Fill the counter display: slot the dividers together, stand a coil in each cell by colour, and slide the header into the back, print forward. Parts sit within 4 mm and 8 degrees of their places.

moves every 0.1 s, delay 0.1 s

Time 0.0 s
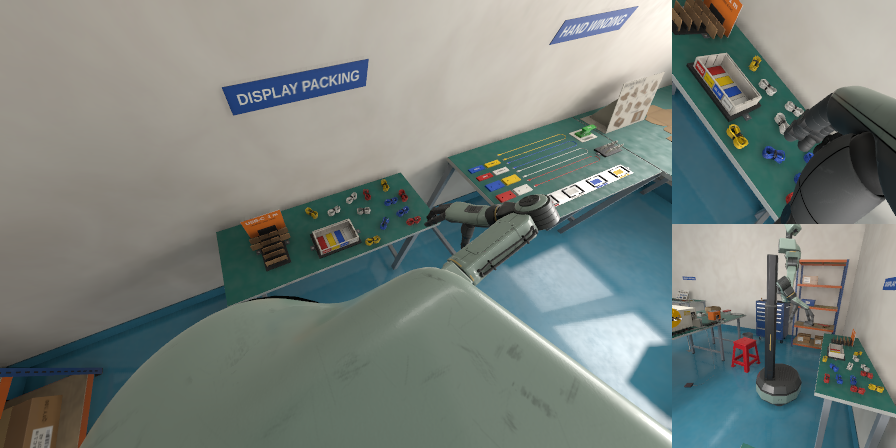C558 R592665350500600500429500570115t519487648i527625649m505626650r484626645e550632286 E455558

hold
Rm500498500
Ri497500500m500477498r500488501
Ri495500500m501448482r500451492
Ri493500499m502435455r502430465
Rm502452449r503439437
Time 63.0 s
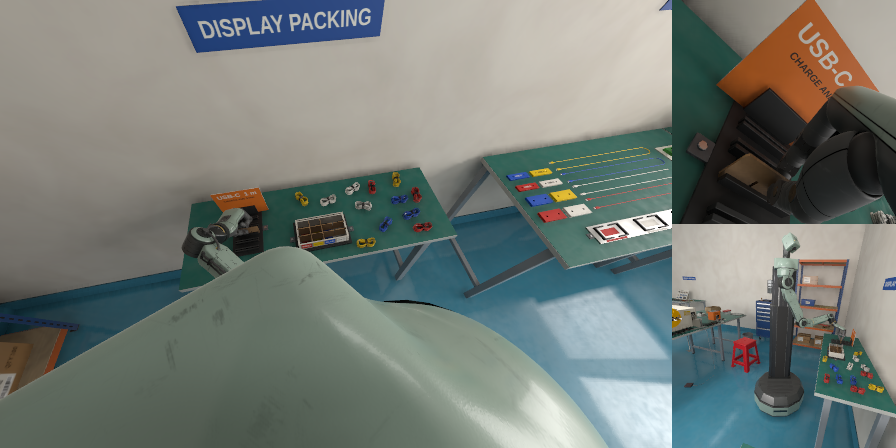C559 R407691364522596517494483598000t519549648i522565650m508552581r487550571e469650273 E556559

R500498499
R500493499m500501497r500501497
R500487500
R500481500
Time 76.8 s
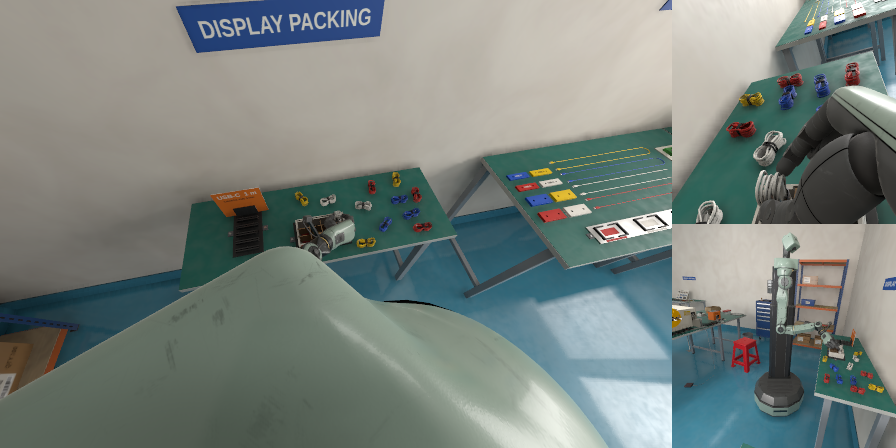C559 R499681373488562578599502513016t519531648i520579650m508554576r487551567e509662243 E556559

R500512503
R501506499
hold
hold
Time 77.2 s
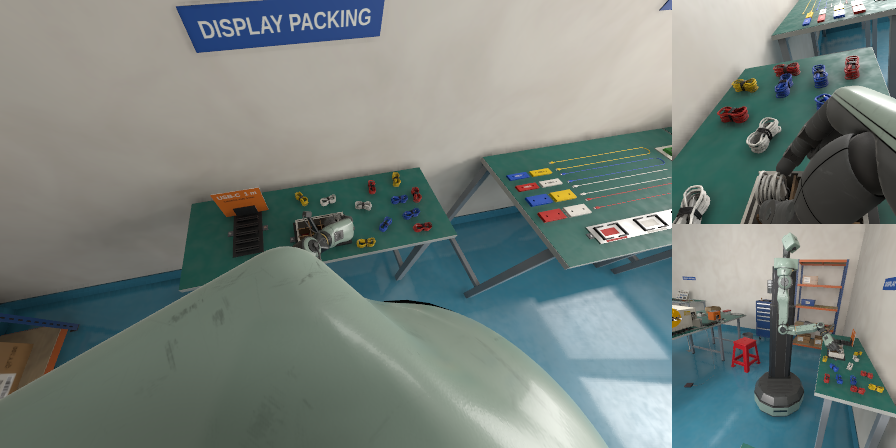C559 R499685373489565575599502513016t519531648i520579650m508554576r487551567e508662245 E556559

hold
Rt501504499i501496499
R500500500t499500500i500499500
Rt500499500i500501500
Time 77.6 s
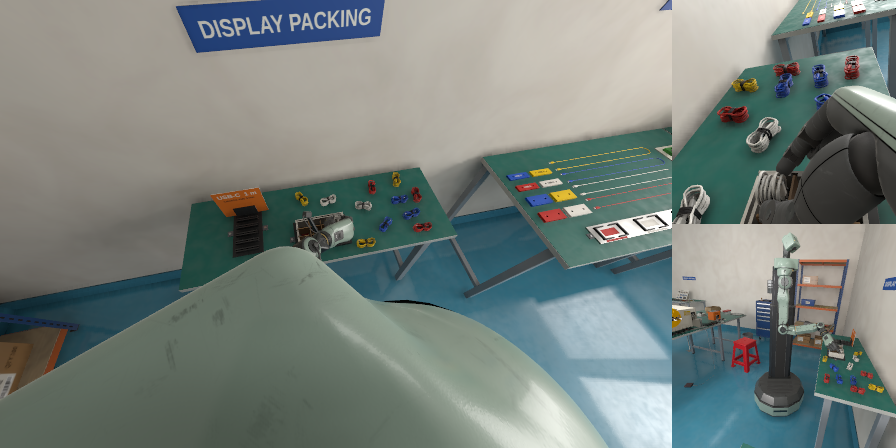C559 R499685373489565575599502513017t519530648i521579650m508554576r487551567e508662245 E556559

hold
Rt500499500i500501500
Rt500499500i500501500
Rt500498500i499502500
Rt500499500
R500499500i499502500m500499503r500499502
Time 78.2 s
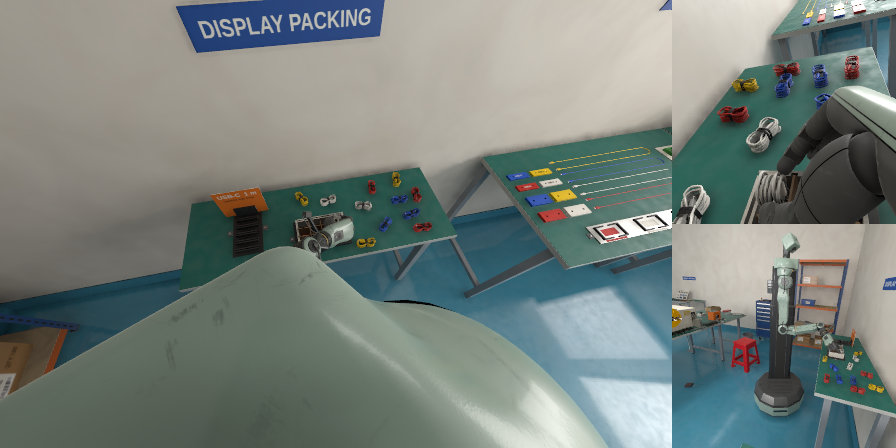C559 R499685373489565575599502513020t519528648i520581650m508554576r487551567e508662245 E556559

R501496500t500501500m500499507r500499506
R502494500i500501500r500498509
R502494501r500498508
R502494501m500500503r500499506
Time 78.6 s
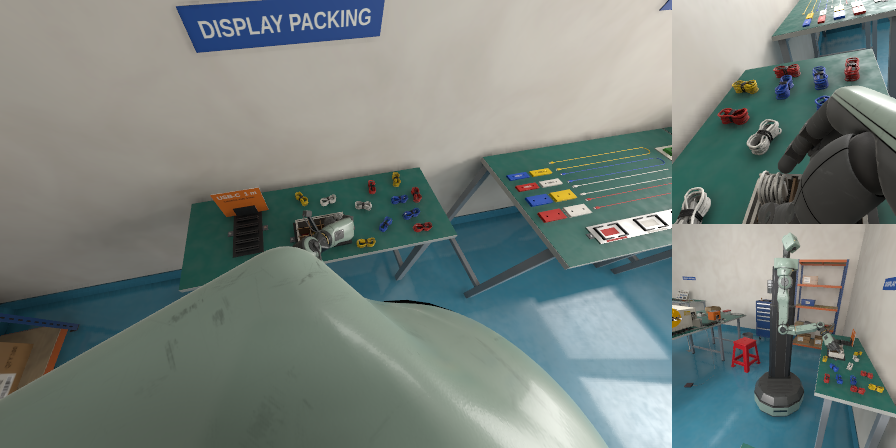C559 R500683373489565575599502513020t519529648i520583650m508553582r487549574e508662245 E556559

R502493501r500499504
R501490501500498499500m500500503
R501484501500494498500m500500503
R503481502498489498500
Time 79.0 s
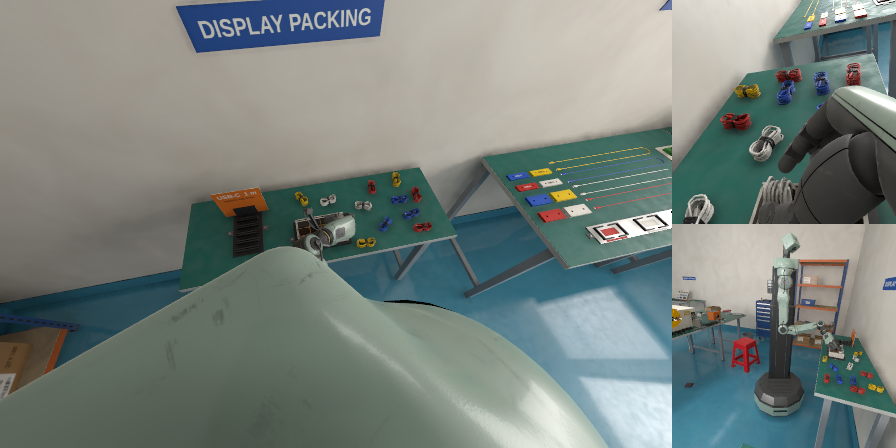C559 R500679374487565575599501515020t519529648i520583650m508553585r487548579e508662244 E556559

R506482504497483497500m499500503
R508483506496479496500t500498500i499502500
R510485506496479496500t500497500i499503500m500500502
R510487507496480496500
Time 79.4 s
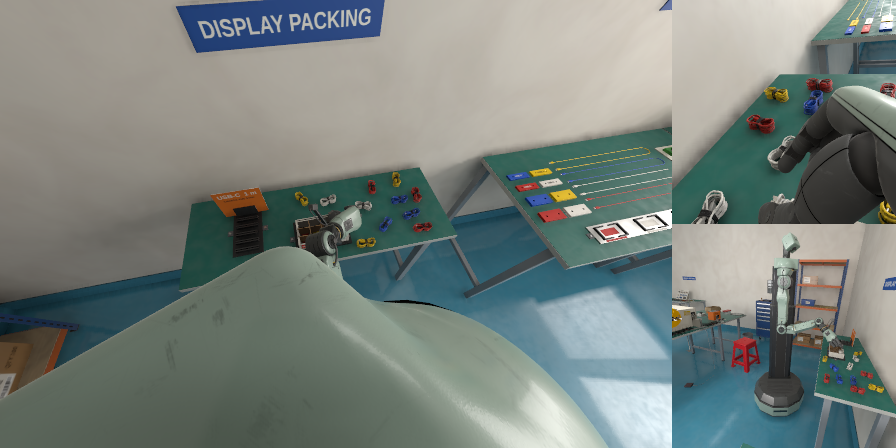C559 R502671376472570566591498541021t519528648i520585650m508553588r487548579e509662243 E556559

R511489507496480497500m500500501
R513491507496480497500
R514492507496480497500
R516493508496479497500
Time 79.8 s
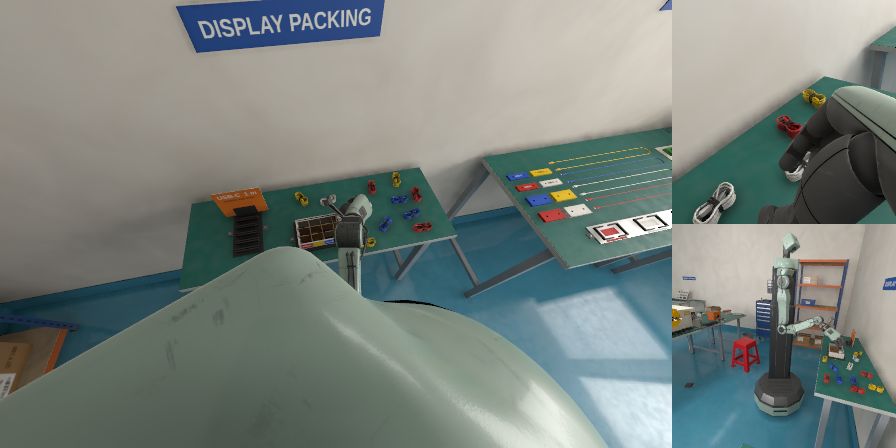C559 R507667378457575550574497567024t519526648i519586650m508553590r487548579e509662249 E556559

R518494509496477497500
R520495509496475497500
R523496509496473497500
R526498510497472496500
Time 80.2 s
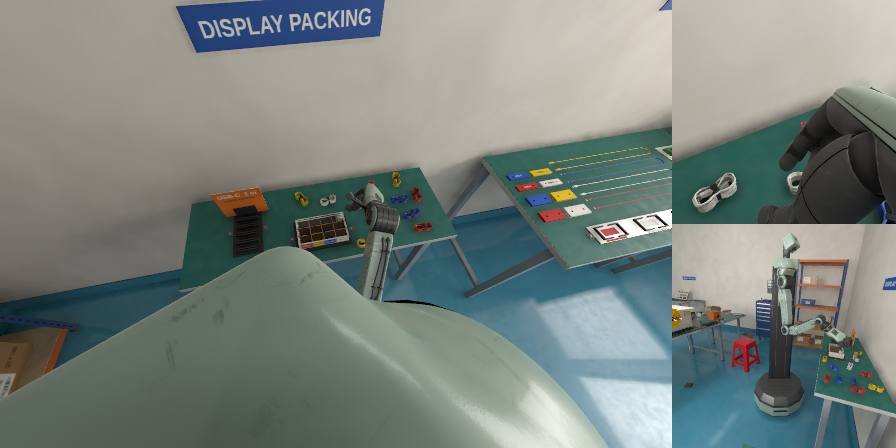C559 R515665381446580527545500589024t519526648i519586650m508553590r487548579e516660265 E556559

R528500510499470495500
R530502509500468494500
R531504508501469493500
R530507507502470493500
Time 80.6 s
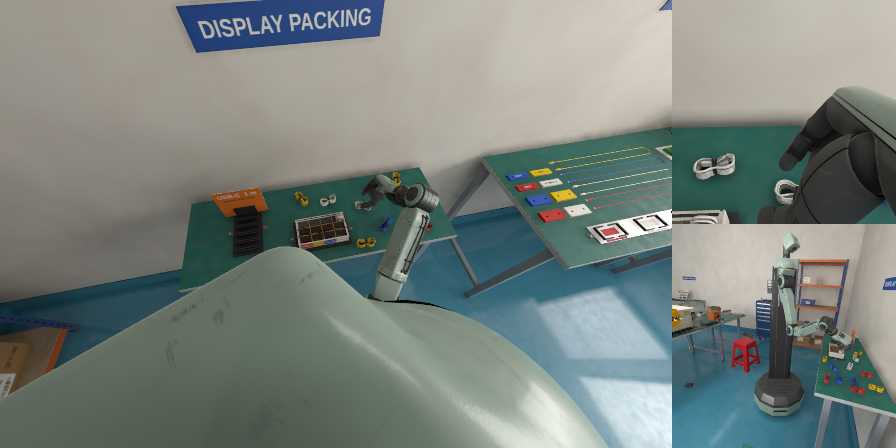C559 R528666384446584500499499600024t519526648i519586650m508553590r487548579e529651285 E556559

R529509506502470492500
R528511504502472492500
R526512503501473492500
R525514502501474491500
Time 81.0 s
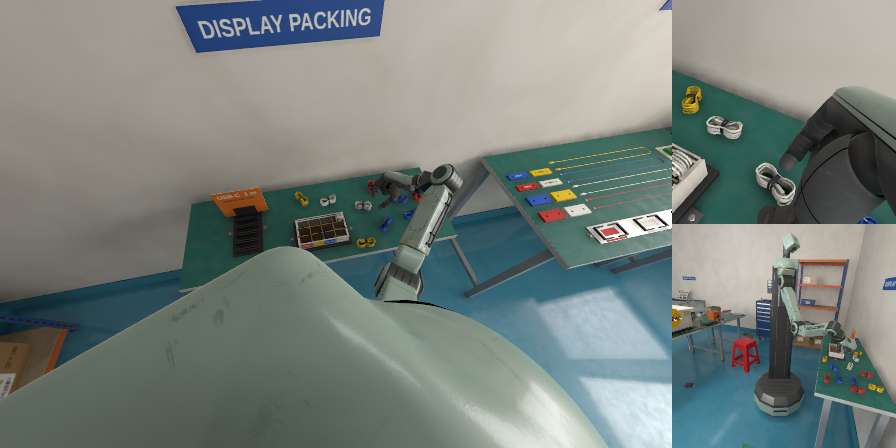C559 R541670385460590481455499590024t519526648i519586650m508553590r487548579e541639300 E556559

R523514501500476492500
R521515499500477492500
R517516498500481493500
R513518497499486495500
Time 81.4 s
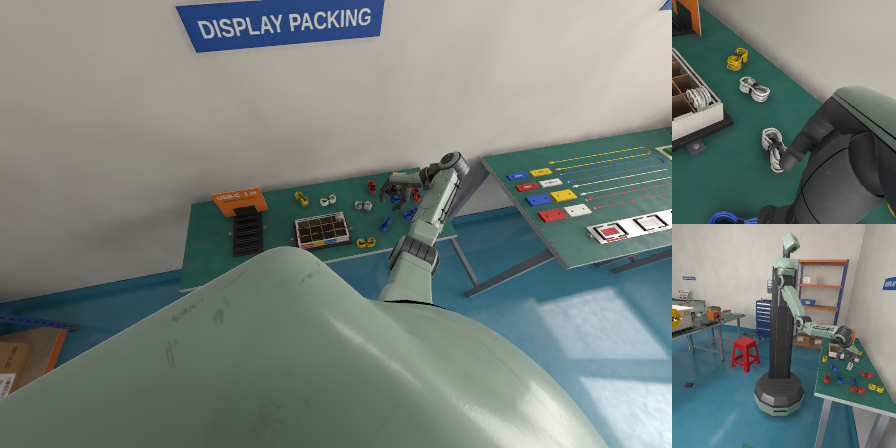C559 R552677385480593470426505567024t519526648i519586650m508553590r487548579e547626311 E556559

R507513498499491497500
R502505499
hold
hold
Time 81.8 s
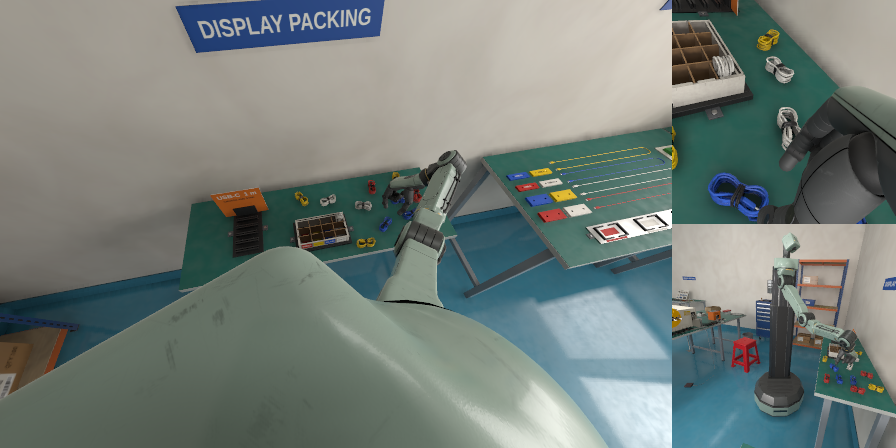C559 R555682384486593467420509559024t519526648i519586650m508553590r487548579e548622314 E556559

R499511497
R498521495
R498524494
R498522495
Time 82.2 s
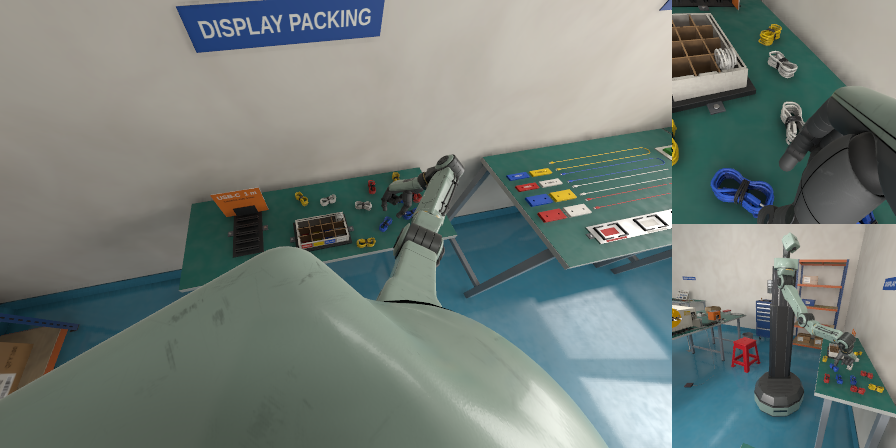C559 R554688383486593467420509559024t519526648i519586650m508553590r487548579e548624313 E556559

R498518495
R499512497t500501501i500497500
R499508498t500505500i501494500
R499505499i501494500
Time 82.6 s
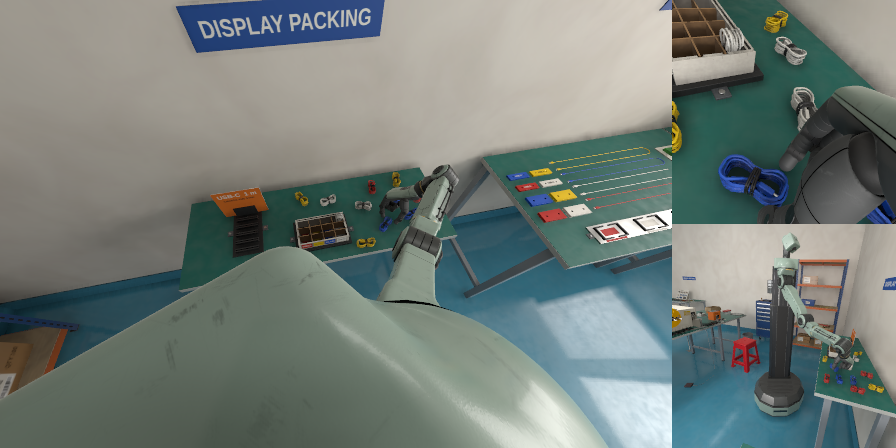C559 R553695381486593467420509559023t519526649i519585650m508553590r487548579e547625312 E556559

R500502499t500506500i501494500
Rt500504500i500494500
Rt501500500i500497499
Rt501504499i501494498m500500498r500501499
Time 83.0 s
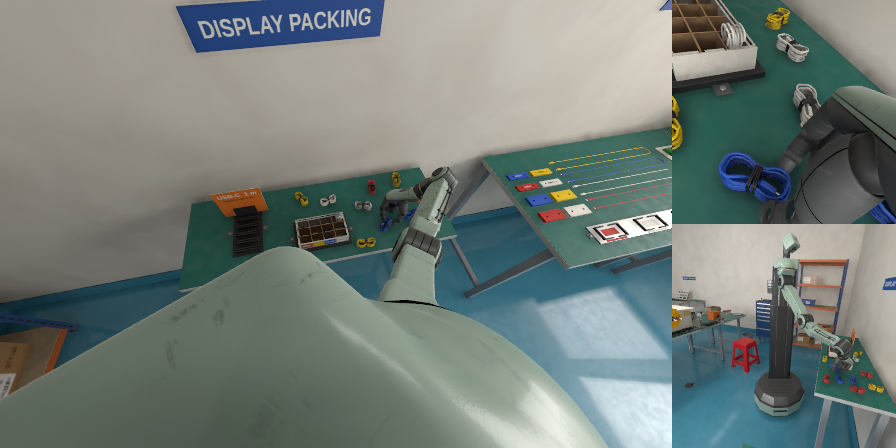C559 R553696381486594467420509559017t519531649i520580651m508552590r487548579e547626312 E556559

Rt501507498i501493498m500500496r500500496
Rt500508498
R499498500501499500500t500509498i501493498m500500496r500500496
R497490498504497500500i501492498m500500496r500500497
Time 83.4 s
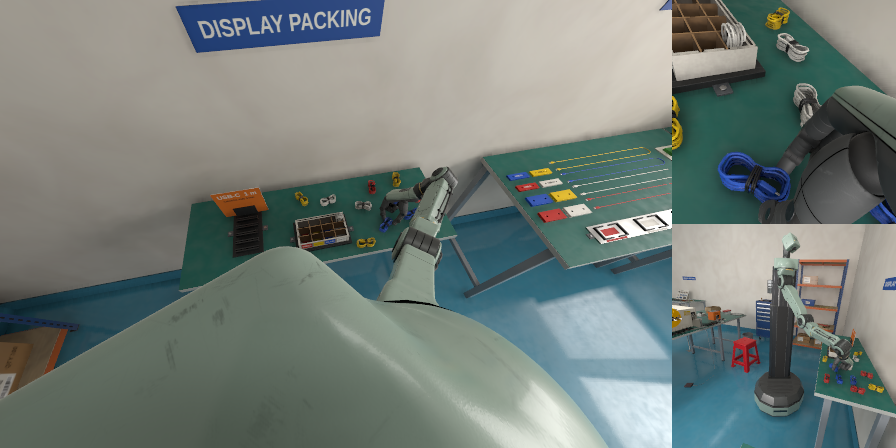C559 R553696381486594468420509559016t520531648i520579650m508553586r487548576e547626311 E556559

R495482496508496500500m500500496r500500497
R490481493511494501500m500500496r500501497
R486484491514492501500m500500496r500501497
R484486491515491501500r500501497
